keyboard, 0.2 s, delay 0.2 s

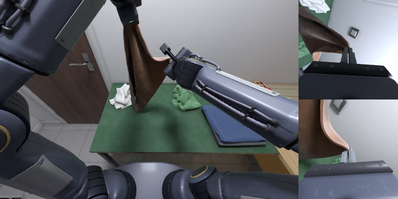R 105 254 460, -5 32 94, 61 -74 29, 3. L -72 101 463, -5 59 81, -31 -78 55, 3. Base. Head 0 49. Camera 1462, 0 75 66, 100 0 0

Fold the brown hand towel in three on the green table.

R> d7 r11 s1 k2 q1 l5 x2 L> a3 f4 s1 e1 j1 x1
